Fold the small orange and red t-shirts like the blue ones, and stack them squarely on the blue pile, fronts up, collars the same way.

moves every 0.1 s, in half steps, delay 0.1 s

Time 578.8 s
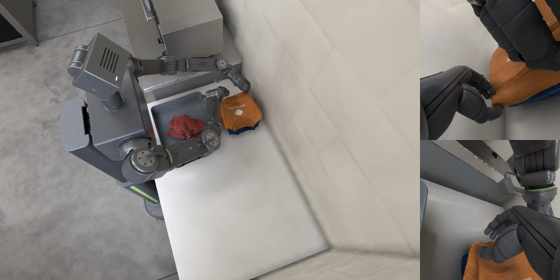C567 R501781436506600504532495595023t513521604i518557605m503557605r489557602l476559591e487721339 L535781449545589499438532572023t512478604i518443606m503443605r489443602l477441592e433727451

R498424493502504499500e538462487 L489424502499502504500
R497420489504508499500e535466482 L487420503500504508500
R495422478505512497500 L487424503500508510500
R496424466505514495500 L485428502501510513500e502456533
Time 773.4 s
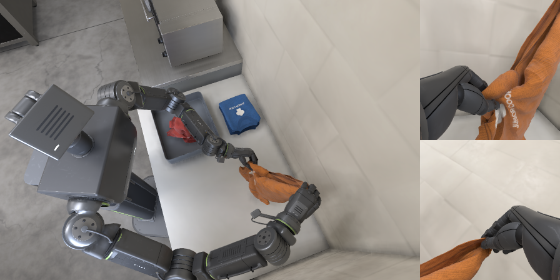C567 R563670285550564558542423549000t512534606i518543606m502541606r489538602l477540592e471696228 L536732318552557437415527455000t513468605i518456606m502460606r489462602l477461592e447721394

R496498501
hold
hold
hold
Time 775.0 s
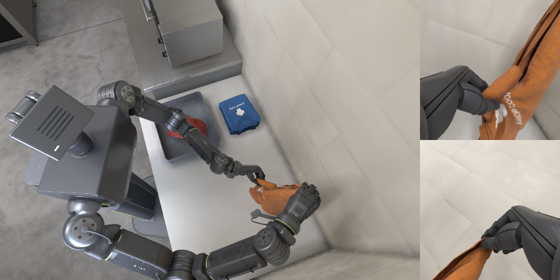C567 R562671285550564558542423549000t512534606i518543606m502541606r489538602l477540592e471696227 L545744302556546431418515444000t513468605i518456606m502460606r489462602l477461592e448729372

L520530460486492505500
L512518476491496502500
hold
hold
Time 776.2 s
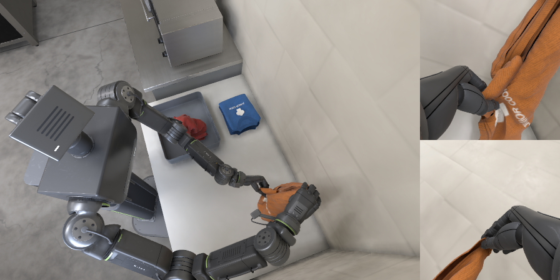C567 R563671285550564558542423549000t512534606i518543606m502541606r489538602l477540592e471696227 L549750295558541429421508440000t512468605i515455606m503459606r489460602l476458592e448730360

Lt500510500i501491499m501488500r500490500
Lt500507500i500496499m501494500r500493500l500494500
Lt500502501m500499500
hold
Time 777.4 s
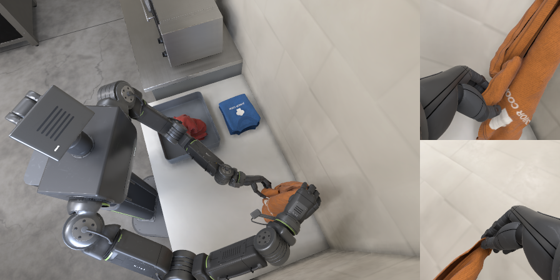C567 R563671285550564558542423549000t512534606i518543606m502541606r489538602l477540592e471696227 L549750295558541429421508440017t513475604i518446605m503445605r489445602l476444592e448730360

hold
hold
hold
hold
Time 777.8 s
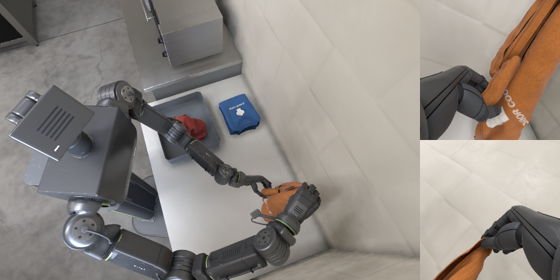C567 R563671285550564558542423549000t512534606i518543606m502541606r489538602l477540592e471696227 L549750295558541429421508440017t513475604i518446605m503445605r489445602l476444592e448730360

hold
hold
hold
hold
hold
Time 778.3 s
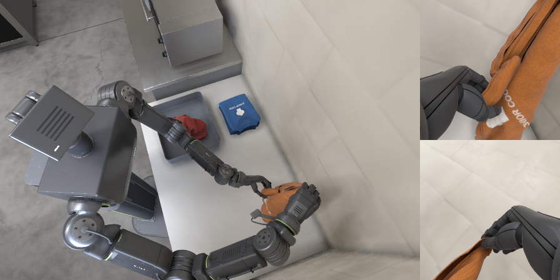C567 R563671285550564558542423549000t512534606i518543606m502541606r489538602l477540592e471696227 L549750295558541429421508440017t513475604i518446605m503445605r489445602l476444592e448730360

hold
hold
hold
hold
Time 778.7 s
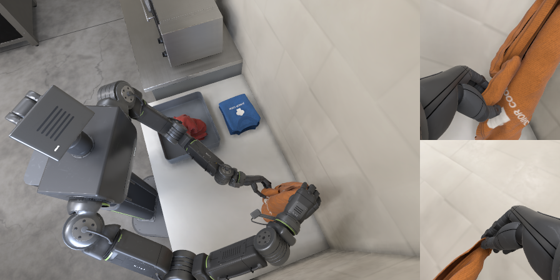C567 R563671285550564558542423549000t512534606i518543606m502541606r489538602l477540592e471696227 L549750295558541429421508440017t513475604i518446605m503445605r489445602l476444592e448730360

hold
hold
Lt500497500i500504500m500504500r500504500l500505499
Lt500495500i500505500m500505500r500506500l501507499
Li500505500m500505500
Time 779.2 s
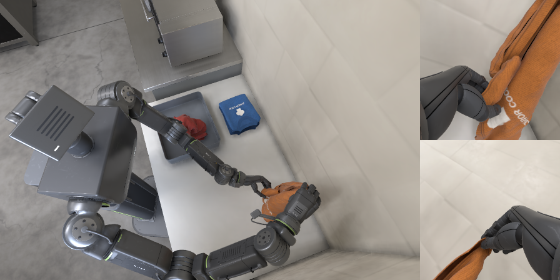C567 R563671285550564558542423549000t512534606i518543606m502541606r489538602l477540592e471696227 L549750295558541429421508440012t513473604i518449605m503448605r489448602l477448592e448730360

Lt500496500i500505500m500505500r501506500l500505500
Lt500496500i500505500m500505500r500506500l500504500
Lt500496500i500505500m500505500r500506500l500504500
Lt500496500i500506500m500506500r500506500l500505500
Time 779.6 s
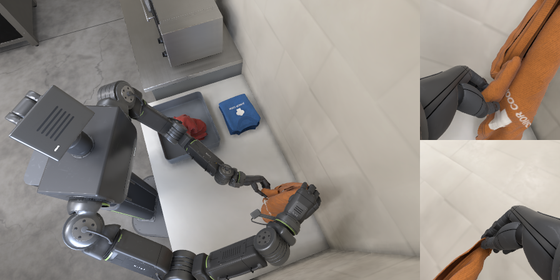C567 R563671285550564558542423549000t512534606i518543606m502541606r489538602l477540592e471696227 L549750295558541429421508440003t513469604i518454606m503454606r489455603l477453591e448730360

Lt500495500i500506499m500506500r500506500
Lt500494500i500507499m500506500l500505500
Lt500492499m500505499
Lt501489497i499507498m501505498
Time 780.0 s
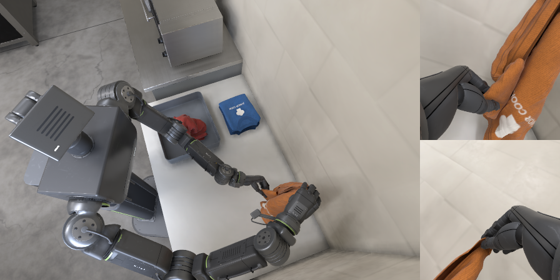C567 R563671285550564558542423549000t512534606i518543606m502541606r489538602l477540592e471696227 L549750295558541429421508440000t512469606i518457606m503458607r489461603l476458592e448730360

Lt502479492i498511496m501507496
Lt504472488i498515494m501509495
Lt504472487
Lm502509495
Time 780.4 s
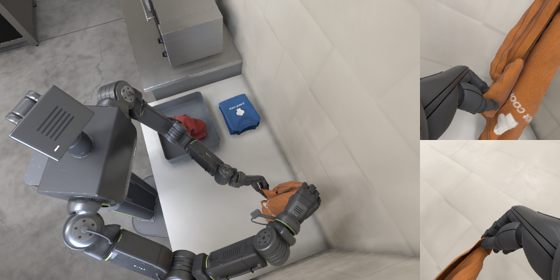C567 R563671285550564558542423549000t512534606i518543606m502541606r489538602l477540592e471696227 L549750295558541429421508440000t511468606i517457606m502459606r489461603l477460592e448730360

hold
hold
hold
hold
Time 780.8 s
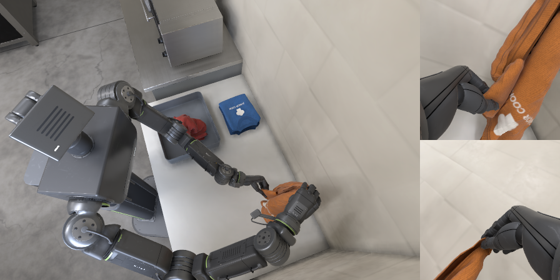C567 R563671285550564558542423549000t512534606i518543606m502541606r489538602l477540592e471696227 L549750295558541429421508440000t511468606i517457606m502459606r489461603l477460591e448730360

hold
hold
hold
hold
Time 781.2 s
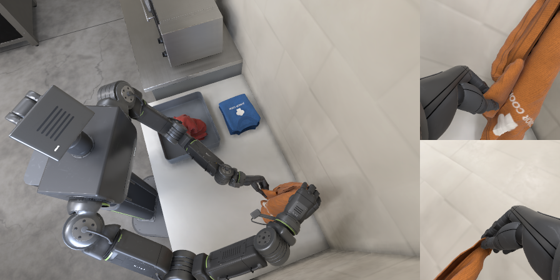C567 R563671285550564558542423549000t512534606i518543606m502541606r489538602l477540592e471696227 L549750295558541429421508440000t511468606i517457606m502459606r489461603l477460591e448730360

hold
R498498501500502500500 L495490511504502499500e508494516
R500500500 L491482520509504496500e508494533
R500502498500504500500 L485468537516508494500
R503502497500504500500 L480458549521510491500
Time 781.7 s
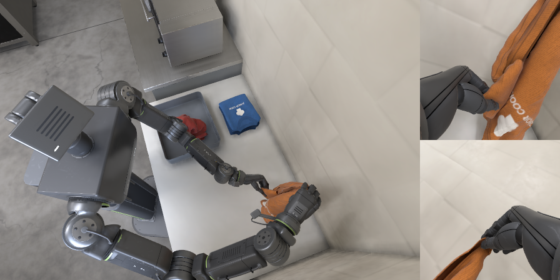C567 R563671284550564558542423548000t512534606i518543606m502541606r489538602l477540592e471696227 L549749296557542430420510441000t511468606i517457606m502459606r489461603l477460591e449729362

R503504495500506500500 L478450556525514490500
R504504493500506500500 L477446558527514490500
R504504493500506500500 L480446557530516489500
R506504491500506500500 L482444555530516489500
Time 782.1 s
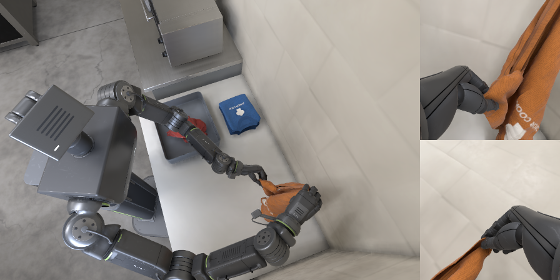C567 R564672283552564556544423547000t512534606i518543606m502541606r489538602l477540592e470696227 L545741306555549432417523450000t511468606i517457606m502459606r489461603l477460591e450727377

R506504491500508500500 L486446550530516487500e519458581
R508506492500508500500 L489446547532514487500
R506506491500508500500 L490448541532510487500
R507506489498508500500 L492450539534506488500
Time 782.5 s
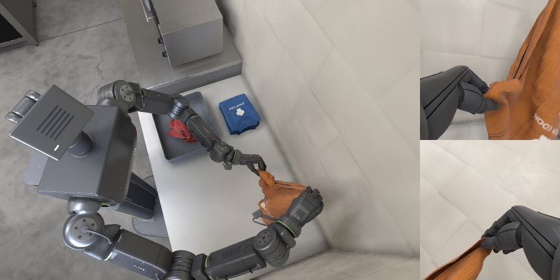C567 R565672282554564554546423545000t512534606i518543606m502541606r489538602l477540592e470696227 L544734312553556436415535460000t511468606i517457606m502459606r489461603l477460591e451722387

R507506489498508500500 L493452537534504488500
R509506488498508500500 L493452535536504488500
R509506488500508500500 L494454533536504488500
R509506488500506502500 L494456532536504488500
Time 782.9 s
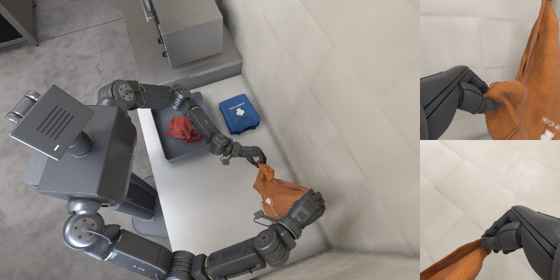C567 R567674280556565552548424544000t512534606i518543606m502541606r489538602l477540592e470697227 L543727318556563446417547470000t511468606i517457606m502459606r489461603l477460591e454716395

R509508488500506502500 L496456532534504488500
R509506488500508502500 L497458530534504488500e517460533
R509508488 L497458530534504488500e517460531
R509508488498508500500 L497456528534502488500e518460527
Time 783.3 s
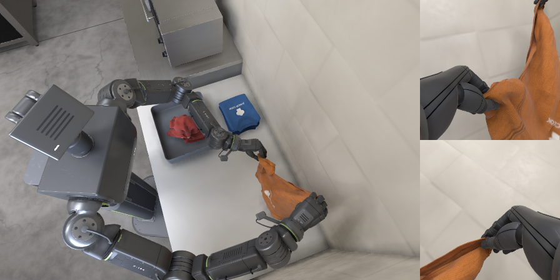C567 R569675278557565550550424542000t512534606i518543606m502541606r489538602l477540592e470697227 L543720324559569457420557481000t511468606i517457606m502459606r489461603l477460591e456711400

R511508488498508500500 L499456529536502488500
R511508488498508501500 L502456525534502488500
R511508488500508502500 L504456524536504488500
R509508488500508502500 L505454522534504488500
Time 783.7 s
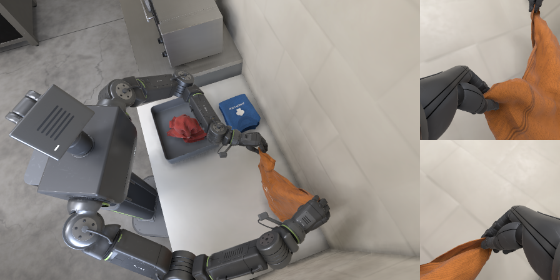C567 R571677276559566547552425541000t512534606i518543606m502541606r489538602l477540592e470697227 L543714328563571470424564493000t511468606i517457606m502459606r489461603l477460591e458705405

R510510486500508500500 L507450520534504488500
R512510486498508500500 L509448521534504488500
R512512486498508501500 L514442520530504489500
R512512486498508501500 L518438521523504491500
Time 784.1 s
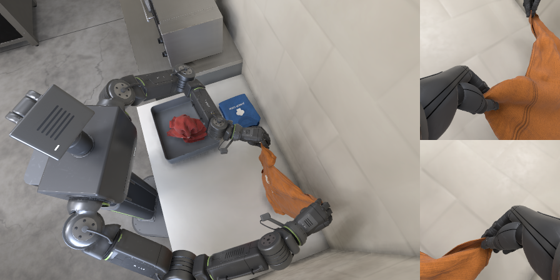C567 R574679274560567544554425539000t512534606i518543606m502541606r489538602l477540592e470697227 L545706332567572482428569507000t511468605i517457606m502459606r489461603l477460591e460699407

R513514489500508502500 L520434521514506495500e517452514
R513516489500508502500 L521430522505506497500e515450516
R513516489500508502500 L523426522502506499500
R513516489498508501500 L523426524500506498500
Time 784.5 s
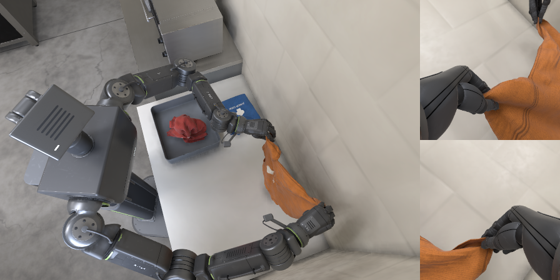C567 R576681272561568541556426537000t512534606i518543606m502540606r489538602l477540592e470696228 L549697335569571485430570515000t511467605i517457606m502459606r489461603l477460591e463692410

R513516489498508501500 L523424524500506500500
R513518491498508501500 L523424522500506500500
R513516491500508502500 L523424522500506500500
R513516491500508502500 L521426522500506500500
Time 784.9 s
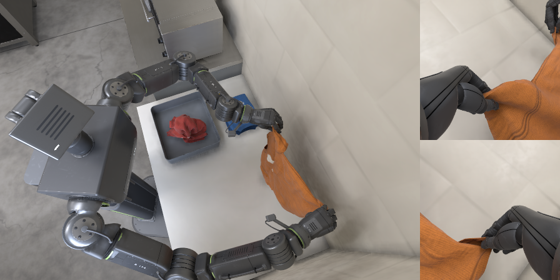C567 R579684270562569538559427536000t512534606i518543606m502540606r489538602l477540592e471696228 L553685339568571483431570517000t511467605i517457606m502459606r489461603l477460591e464685412

R510514492 L516436518
R507510496500504502500 L513450515498504500500
R503506497 L506468508
hold
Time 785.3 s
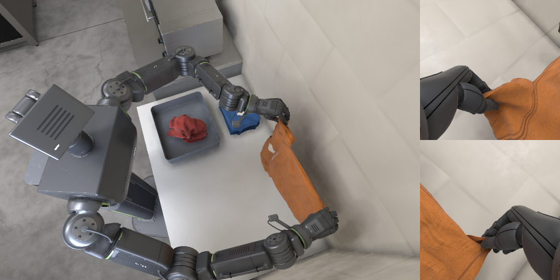C567 R581687269562569536561428534000t512534606i518543606m502540606r489538602l477540592e471696230 L556675342568571481432570519000t511467605i517457606m502459606r489461603l477460591e466679413

L500492502
L498496500500500498500
hold
hold
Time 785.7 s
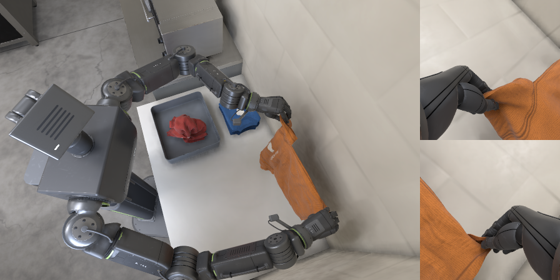C567 R581687269562570536561428534000t512534606i518543606m502540606r489538602l477540592e471696230 L556674342568571481432571519000t511467605i517457606m502459606r489461603l477460591e466678413

hold
hold
hold
hold
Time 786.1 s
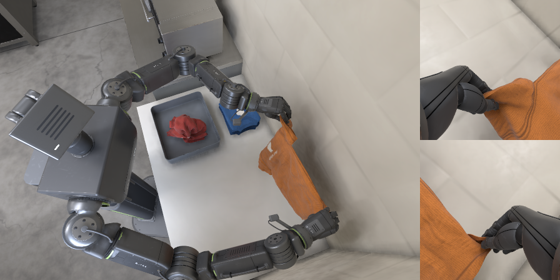C567 R581687269562570536561428534000t512534606i518543606m502540606r489538602l477540592e471696230 L556675342568570481432571519000t511467605i517457606m502459606r489461603l477460591e466679413

L497500497
hold
hold
L496498499
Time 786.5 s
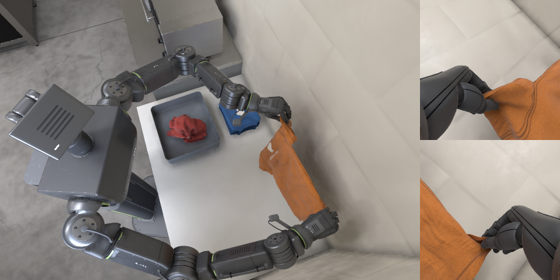C567 R581687269562570536561428534000t512534606i518543606m502540606r489538602l477540592e471696230 L556675342568570481432571519000t511467605i517457606m502459606r489461603l477460591e466679413

hold
hold
hold
hold
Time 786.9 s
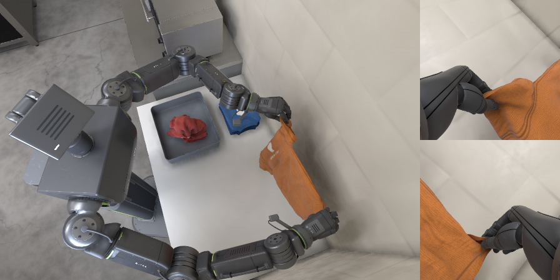C567 R581687269562570536561428534000t512534606i518543606m502540606r489538602l477540592e471696230 L556675342568570481432571519000t511467605i517457606m502459606r489461603l477460591e466679413

hold
hold
hold
hold
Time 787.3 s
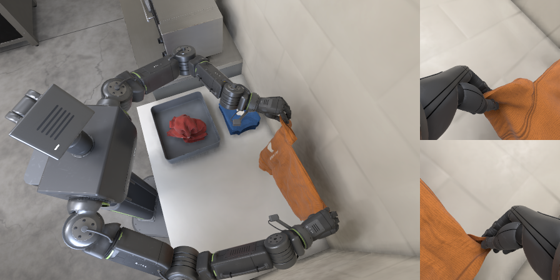C567 R581687269562570536561428534000t512534606i518543606m502540606r489538602l477540592e471696230 L556675342568570481432571519000t511467605i517457606m502459606r489461603l477460591e466679413

hold
hold
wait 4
R509506504500502500500 L509506504
R522514510 L524516510
